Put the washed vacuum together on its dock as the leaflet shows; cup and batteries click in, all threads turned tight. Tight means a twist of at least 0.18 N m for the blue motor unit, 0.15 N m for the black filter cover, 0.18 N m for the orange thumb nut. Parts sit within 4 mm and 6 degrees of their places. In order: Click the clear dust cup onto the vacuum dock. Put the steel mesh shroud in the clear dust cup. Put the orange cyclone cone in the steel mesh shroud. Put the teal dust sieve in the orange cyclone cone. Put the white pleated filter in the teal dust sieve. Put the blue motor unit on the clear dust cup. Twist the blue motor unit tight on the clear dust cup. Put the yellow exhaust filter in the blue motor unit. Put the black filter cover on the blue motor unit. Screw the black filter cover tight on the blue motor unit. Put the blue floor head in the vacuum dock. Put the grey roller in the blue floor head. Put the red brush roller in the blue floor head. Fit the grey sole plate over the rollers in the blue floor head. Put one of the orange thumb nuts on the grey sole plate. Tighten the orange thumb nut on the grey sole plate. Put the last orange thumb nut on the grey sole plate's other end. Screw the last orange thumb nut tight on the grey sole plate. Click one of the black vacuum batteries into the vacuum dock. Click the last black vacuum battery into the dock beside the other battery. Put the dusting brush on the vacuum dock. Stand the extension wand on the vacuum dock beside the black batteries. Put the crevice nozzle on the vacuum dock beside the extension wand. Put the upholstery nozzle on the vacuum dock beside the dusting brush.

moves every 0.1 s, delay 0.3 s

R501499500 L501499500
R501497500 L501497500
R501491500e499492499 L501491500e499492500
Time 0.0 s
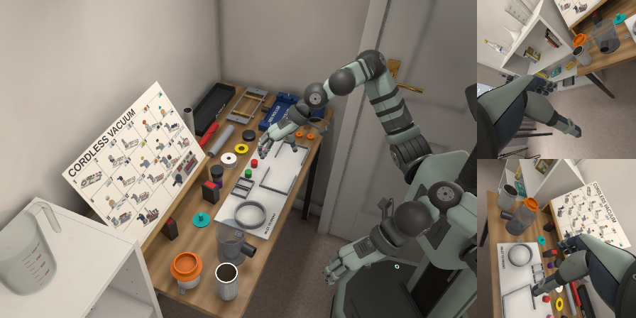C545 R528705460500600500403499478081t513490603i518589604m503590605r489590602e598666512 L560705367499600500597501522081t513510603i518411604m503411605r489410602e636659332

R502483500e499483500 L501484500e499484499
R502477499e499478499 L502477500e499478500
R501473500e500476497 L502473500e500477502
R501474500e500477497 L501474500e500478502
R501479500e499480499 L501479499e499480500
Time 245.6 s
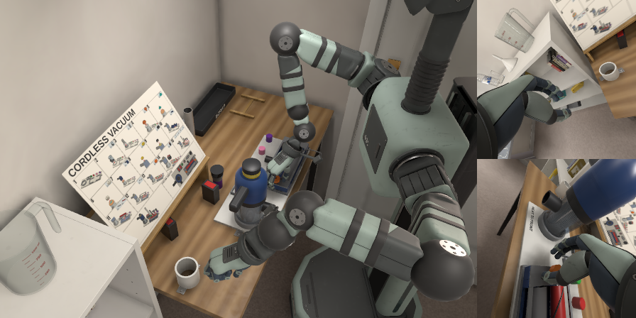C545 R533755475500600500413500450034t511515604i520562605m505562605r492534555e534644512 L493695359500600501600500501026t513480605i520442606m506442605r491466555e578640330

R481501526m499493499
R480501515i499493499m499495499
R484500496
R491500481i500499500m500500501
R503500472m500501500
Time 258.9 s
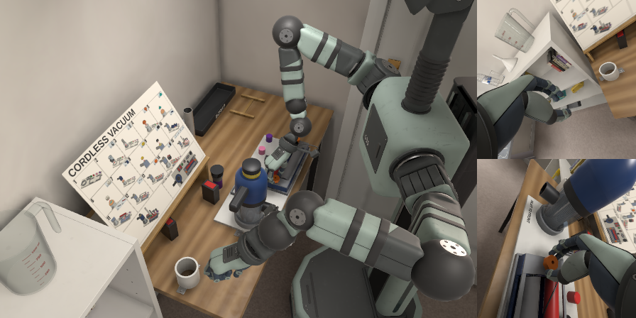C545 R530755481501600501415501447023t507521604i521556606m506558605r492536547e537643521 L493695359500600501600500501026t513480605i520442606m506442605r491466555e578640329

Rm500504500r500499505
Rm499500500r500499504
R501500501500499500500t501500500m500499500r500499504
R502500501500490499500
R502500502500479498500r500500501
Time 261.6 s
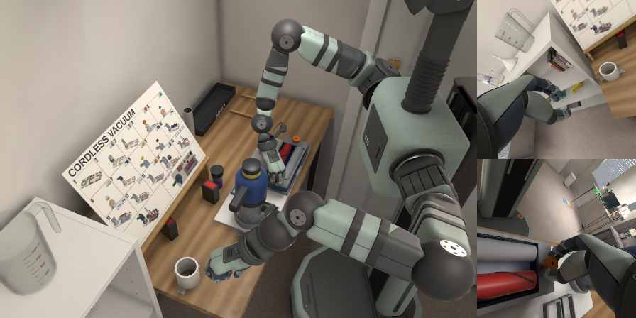C545 R530755481498600503542504409022t513520605i520553606m506555605r492534555e535641511 L493695359500600501600500501026t513480605i520442606m506442605r491466555e578640329

R501499501500526500500i498487496r500500498
R500499501500532501500r500500498
R500499501500528501500t507524491r500500498
R499499501500521501500
R498499501500512500500t512524492i497490496m498485494r500501498
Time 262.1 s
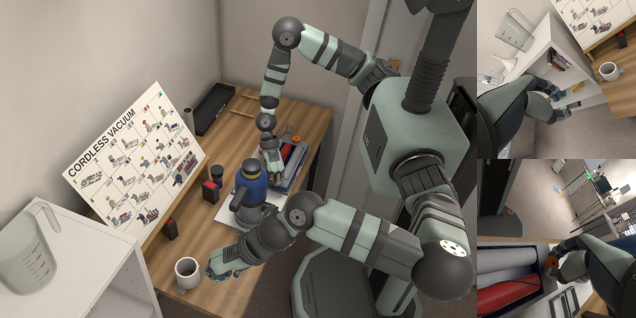C545 R530756481500600504520504402018t509522604i520551605m506555605r492534552e536641516 L493695359500600501600500501026t513480605i520442606m506442605r491466555e578640329

Rt514524492
hold
Rt515524491m498484493r500501498
R499499501
R500499501502500500500
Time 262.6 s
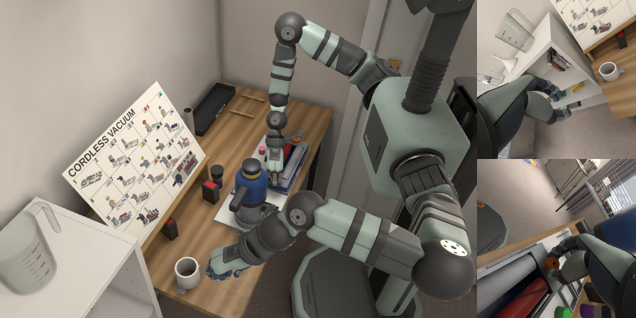C545 R531755481501600503488503401017t505523603i521550605m507556605r492534549e538641522 L493695359500600501600500501026t513480605i520442606m506442605r491466555e578640330

R502498500503501500500t512519494i498492497m498488495r500501500
R502498500502501500500t504506499i499497499m499496499r500500501
Rt499500500i500501500m500501500
Rt499500500
Rt500500499i500501500m500501500
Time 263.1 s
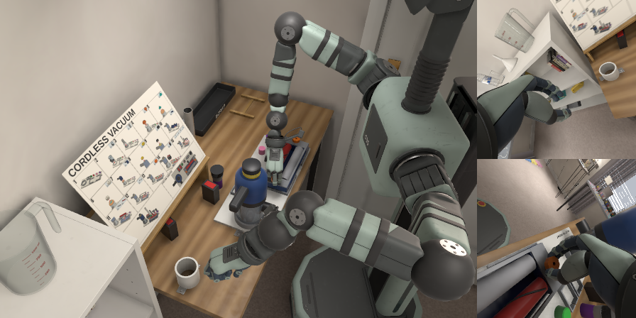C545 R531755481501600505487505401018t507523604i521550605m507556605r492536547e538640520 L493695359500600501600500501026t513480605i520442606m506442605r491466555e578640330

Rt501500500i500501500
Rt501497500i500503500m500502500
Rt503494500i500510499m500506499r500499502
Rt505492500i499514499m499509499r500499504
Rt505495501i499510500m499506500r500499505
Rm499502501r500499505
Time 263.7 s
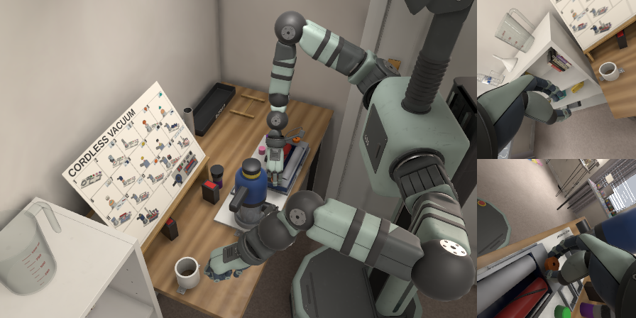C545 R531755481501600506487506401023t506520604i521553605m507559606r492535548e538640520 L493695359500600501600500501026t513480605i520442606m506442605r491466555e578640329

Rm499499501
R501499501t501500500i500501500m499499500r500500502
R501493501r500500501
R501487500r500500501
R501484500
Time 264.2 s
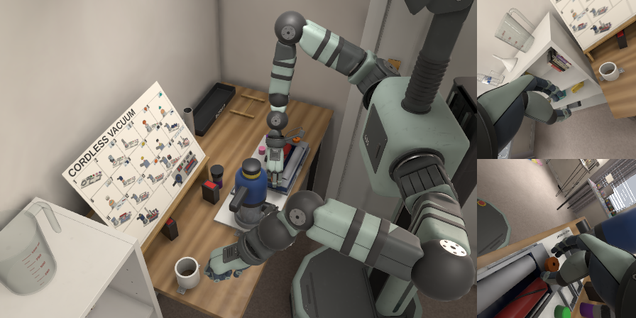C545 R531755481501600506487506401040t512513605i520565605m506566606r492534554e538639520 L493695359500600501600500501026t513480605i520442606m506442605r491466555e578640329

R501485501
R501491501
hold
hold
hold
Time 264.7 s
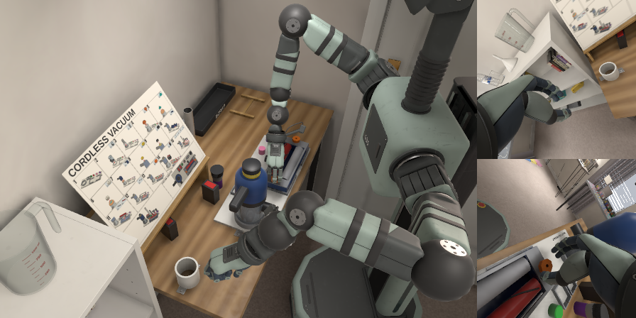C545 R531749481501600506487506401040t512513604i520566605m505565605r492534555e541634520 L493695359500600501600500501026t513480605i520442606m506442605r491466555e578640329

hold
R497494505500501500500
R493487511500503500500
R488482518499507501500
R483478523498510501500
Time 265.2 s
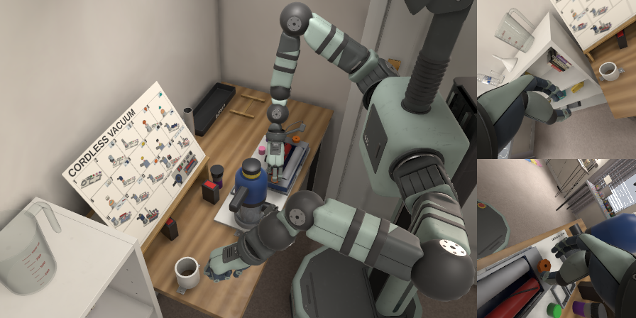C545 R531748481501600506487506401040t512513604i520566605m505565605r492534555e541633520 L493695359500600501600500501026t513480605i520442606m506442605r491466555e578640329

R479475527498512501500
R478473530498514501500
R478473531498515501500
R478473531499514502500
R478475528499511502500
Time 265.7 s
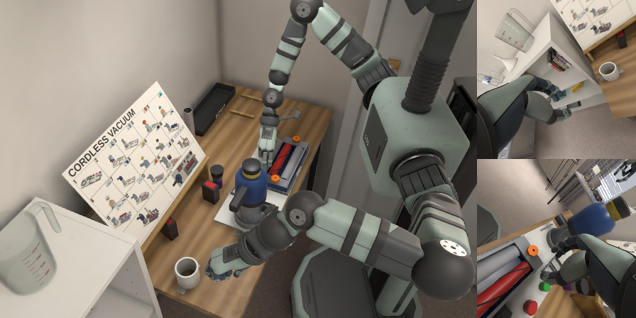C545 R523738491501600503473504404040t512513604i520566605m505565605r492534555e550626527 L493695359500600501600500501026t513480605i520442606m506442605r491466555e578640329

R480478524499508501500
R484483518
R489487512500501500500
R495493506
R499498502
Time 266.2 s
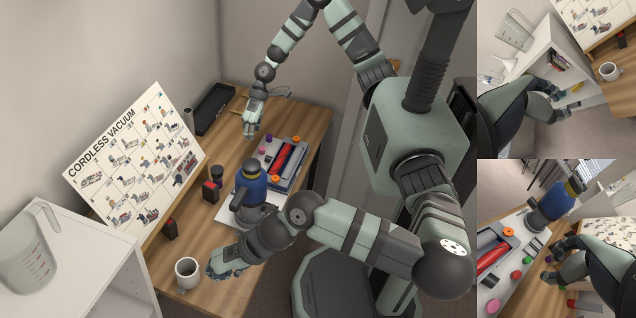C545 R511724506499600500452500412040t512513604i520566605m505565605r492534555e561620534 L493695359500600501600500501026t513480605i520442606m506442605r491466555e578640329

hold
hold
hold
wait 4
R501502500 L501501500
R501507500e499509500 L501507500e499507501
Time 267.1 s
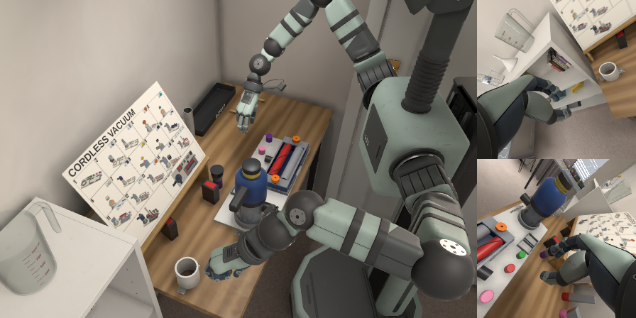C545 R507721509499600500451500413040t512513604i520566605m505565605r492534555e562619535 L493695359500600501600500501026t513480605i520442606m506442605r491466555e578640329

R501515500e500517500 L501515500e499516501
R501521500e499522500 L501521501e499521501
R501525500e496524500 L501525501e498522500
R501523500e497523500 L501523500e498521500
R501521500e498522500 L501520500e499520500
R501518501e499521500 L502518500e499519501
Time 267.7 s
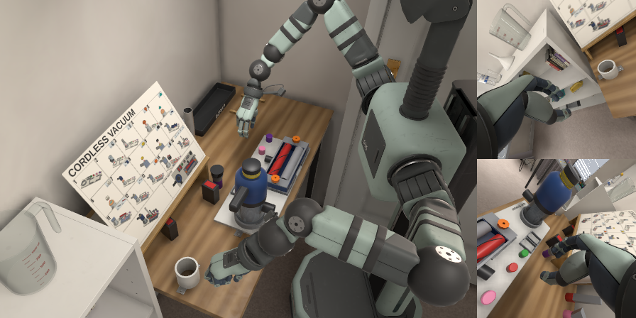C545 R507727509499600500451500413040t512513604i520566605m505565605r492534555e561626535 L493701359500600501600500501026t513480605i520442606m506442605r491466555e578646329

R501518501e500520500 L502518500e499520501
R501520500e499521500 L501520500e498520501
R501520500e499521500 L501520500e498520501
R501516500e501519499 L501516500e499518501
R501508500e503512499 L501508501e499513502
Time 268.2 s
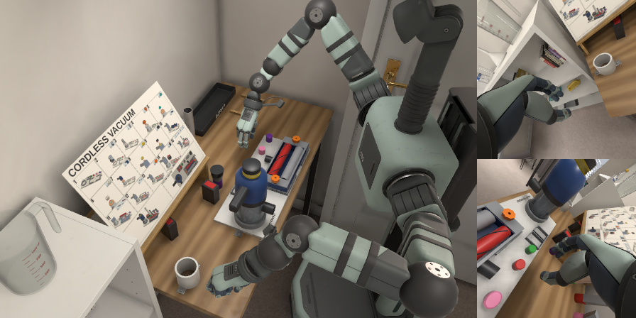C545 R507738509499600500451500413040t512513604i520566605m505565605r492534555e561637535 L493712359500600501600500501026t513480605i520442606m506442605r491466555e578657329

hold
hold
hold
hold
R500499501 L500500501t500499500
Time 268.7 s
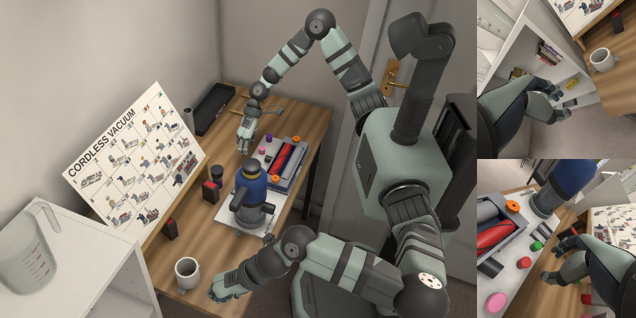C545 R507746509499600500451500413040t512513604i520566605m505565605r492534555e562645535 L493720359500600501600500501026t513480605i520442606m506442605r491466555e578665330

R497491505500503500500 L497498505499503500500t500503500i500497500m499496500
R493481509500506500500 L493496510497507500500t500506500i500493500m499493500
R489471515500511500500 L489495516495511499500t500509500i500491500m500491500
R485465519500515500500 L486496520494514499500
R483464521500517500500 L485498521494516500500
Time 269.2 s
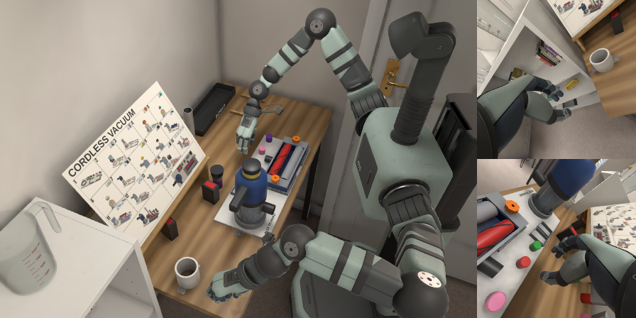C545 R507746509499600500450500413040t512513604i520566605m505565605r492534555e563644535 L492720360500600500600500501026t513480605i520442606m506442605r491466555e577664330

R482465521500518500500 L486499520493517500500m500499500
R482468520501518500500 L487499519493517500500
R481471520501518500500 L488499519493517501500
R480473521500518500500 L490500519493518501500
R480475522500518501500 L491500519494517502500
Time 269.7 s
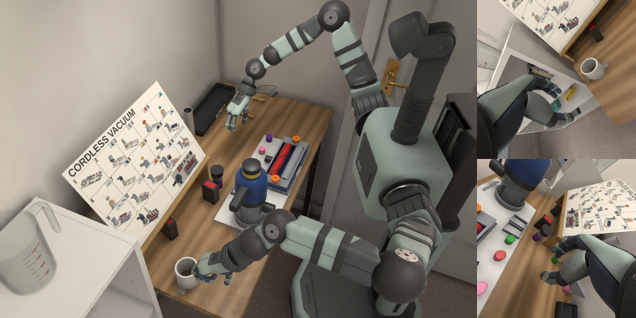C545 R498727520500600500428500431040t512513604i520566605m505565605r492534555e572638534 L484719370500599488596497473044t513489605i520433606m506432605r491466555e568659338

R480475523500519501500 L491502518494517502500
R480475524500519500500 L492502517494517502500
R480473524501518500500 L493502517494517503500
R479471524501518500500 L493503517494517504500
R480469524500517500500 L494503516494517504500
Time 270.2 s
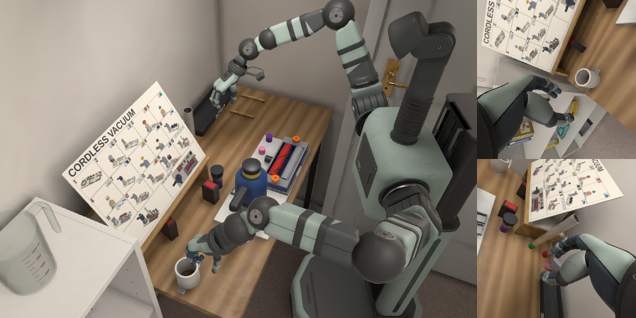C545 R487712532499600500408500460040t512513604i520566605m505565605r492534555e574635532 L477719380492597477583493444044t513489605i520433606m505432605r491466555e561656346

R481468524500515500500 L494504516494517504500
R485473520501512501500 L495504516494517504500e491505506
R490480514501508501500 L495504516495517505500e492505505
R495489507500504500500 L495504515496517505500e493504505
L496505515495517505500
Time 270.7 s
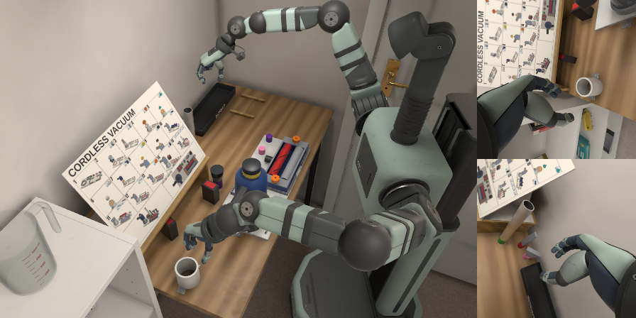C545 R475696545500600501400500491040t512513604i520566605m505565605r492534555e569636529 L473721389477593470561490421044t513489605i520433606m505432605r491466555e556655351

R501499500 L496506515496517506500
L497506515496517506500
R502499499 L497507515496517506500
L496507515497517506500
L496507514498517507500
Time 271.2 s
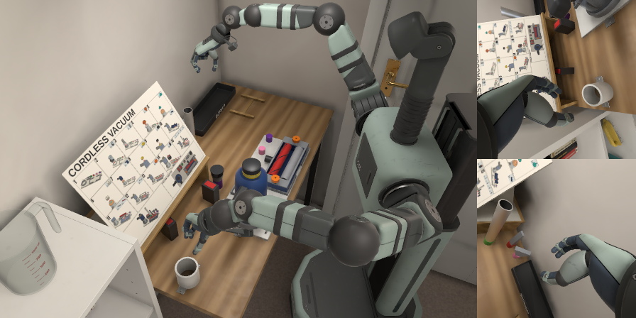C545 R472691549500600501400500499040t512513604i520566605m505565605r492534555e566637528 L469723398459587472534486407044t513489605i520433606m505432605r491466555e553657354

L496507514498517507500
L496508514498517507500
L497509514498517507500
L496509514499517507500
L496510513500517507500
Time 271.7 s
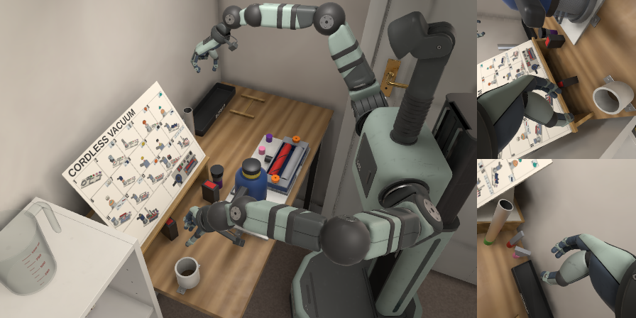C545 R472691549500600501400500499040t512513604i520566605m505565605r492534555e567637528 L466727407441579483504482402044t513489605i520433606m505432605r491466555e549660356

L495511513500517507500
L495512514500517507500
L495513514501517508500
L494514513501517508500
L494515513501517507500
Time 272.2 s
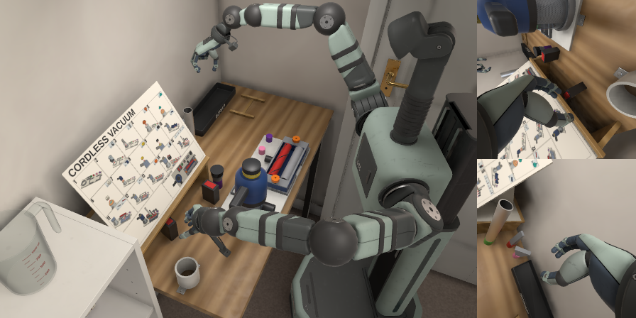C545 R472691549500600501400500499040t512513604i520566605m505565605r492534555e567637528 L463732414430571501478479405044t513489605i520433606m505432605r491466555e545665358

L494517514502517507500
L493519513503516506500
L494520511503515506500
L496518507502512505500
L498515504502509504500e493520513
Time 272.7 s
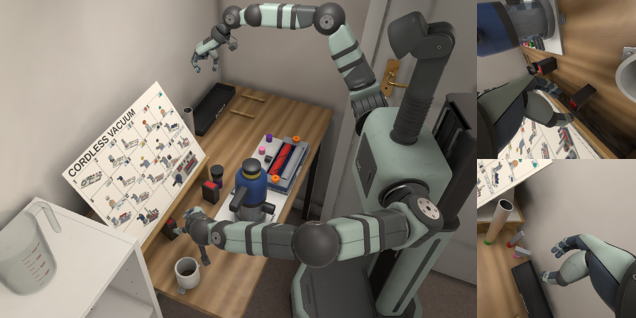C545 R472691549500600501400500499040t512513604i520566605m505565605r492534555e567637528 L459740423425561526451475416044t513489605i520433606m505432605r491466555e538674363

L500508502
hold
L502499499500500500500
hold
hold
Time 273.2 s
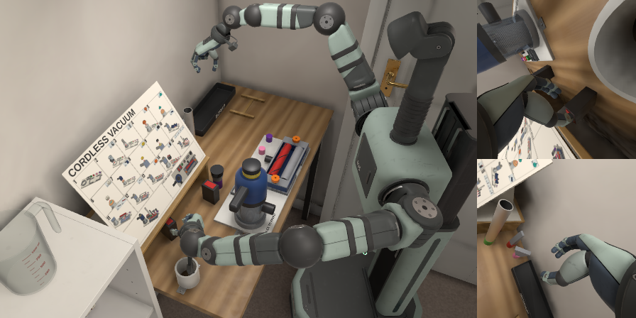C545 R472691549500600501400500499040t512513604i520566605m505565605r492534555e567637528 L456749428428553545435473429044t513489605i520433606m505432605r491466555e533685369

hold
L500500498
hold
L501499498
hold
hold
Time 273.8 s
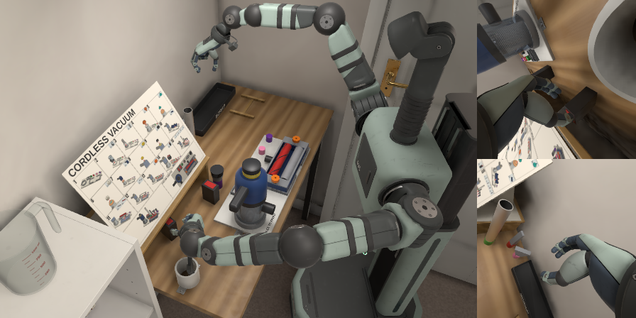C545 R472691549500600501400500499040t512513604i520566605m505565605r492534555e567637528 L456749428428553545435473429044t513489605i520433606m505432605r491466555e533685369

hold
L497501504500500501500t500497500i500501500m500501500
L492503508500500502500t500490499i500504499m500504499r500500499
L487507510500499502500t500496500i500502500m500502500r500499500e492518521
L485510510t500501500r500500501e493525525
